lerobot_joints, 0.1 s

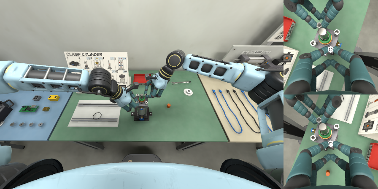R joints 86 40 -91 102 107 -70 39, 435 -42 192, -15 43 -89, 95 32 0, 7, tips 19 -11 130, 19 12 130, -19 5 128, -19 -5 128. L joints 106 48 -113 131 -95 49 -77, 377 42 191, 15 -42 -89, -95 -32 0, 7, tips 19 11 130, 19 -12 130, -19 -6 128, -19 5 128. Torso joints 782. Base. Head 0 54. Camera 127 0 623, 58 0 -81, 0 -100 0
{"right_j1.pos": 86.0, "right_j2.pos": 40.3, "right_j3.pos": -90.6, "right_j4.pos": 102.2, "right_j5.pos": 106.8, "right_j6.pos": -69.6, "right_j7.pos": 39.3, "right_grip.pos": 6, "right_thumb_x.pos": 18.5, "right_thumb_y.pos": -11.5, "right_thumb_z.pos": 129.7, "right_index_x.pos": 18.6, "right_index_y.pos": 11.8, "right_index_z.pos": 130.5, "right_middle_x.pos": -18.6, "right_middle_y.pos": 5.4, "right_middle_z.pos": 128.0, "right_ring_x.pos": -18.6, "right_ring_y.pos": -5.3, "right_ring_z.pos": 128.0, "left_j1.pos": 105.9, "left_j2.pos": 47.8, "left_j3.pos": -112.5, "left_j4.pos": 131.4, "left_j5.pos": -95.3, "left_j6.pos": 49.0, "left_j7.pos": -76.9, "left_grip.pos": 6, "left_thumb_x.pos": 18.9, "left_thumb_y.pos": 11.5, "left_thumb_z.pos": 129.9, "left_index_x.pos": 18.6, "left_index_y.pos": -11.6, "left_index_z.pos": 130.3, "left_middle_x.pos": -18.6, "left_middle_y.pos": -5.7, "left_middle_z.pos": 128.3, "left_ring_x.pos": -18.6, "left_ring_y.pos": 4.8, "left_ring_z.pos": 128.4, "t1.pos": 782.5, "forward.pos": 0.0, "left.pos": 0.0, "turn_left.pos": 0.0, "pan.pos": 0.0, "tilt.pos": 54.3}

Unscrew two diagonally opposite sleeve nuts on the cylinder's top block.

{"right_j1.pos": 84.9, "right_j2.pos": 27.8, "right_j3.pos": -88.4, "right_j4.pos": 84.2, "right_j5.pos": 112.3, "right_j6.pos": -85.7, "right_j7.pos": 6.1, "right_grip.pos": 0, "right_thumb_x.pos": 18.4, "right_thumb_y.pos": 2.3, "right_thumb_z.pos": 123.4, "right_index_x.pos": 18.6, "right_index_y.pos": -12.2, "right_index_z.pos": 117.5, "right_middle_x.pos": -18.6, "right_middle_y.pos": -11.7, "right_middle_z.pos": 118.7, "right_ring_x.pos": -18.6, "right_ring_y.pos": 11.7, "right_ring_z.pos": 118.6, "left_j1.pos": 105.4, "left_j2.pos": 40.5, "left_j3.pos": -110.9, "left_j4.pos": 138.4, "left_j5.pos": -115.3, "left_j6.pos": 60.8, "left_j7.pos": -25.3, "left_grip.pos": 0, "left_thumb_x.pos": 18.8, "left_thumb_y.pos": -3.7, "left_thumb_z.pos": 122.9, "left_index_x.pos": 18.6, "left_index_y.pos": 11.6, "left_index_z.pos": 117.9, "left_middle_x.pos": -18.6, "left_middle_y.pos": 12.1, "left_middle_z.pos": 118.5, "left_ring_x.pos": -18.6, "left_ring_y.pos": -13.6, "left_ring_z.pos": 117.6, "t1.pos": 782.4, "forward.pos": 0.1, "left.pos": -0.1, "turn_left.pos": 0.0, "pan.pos": 0.0, "tilt.pos": 54.3}
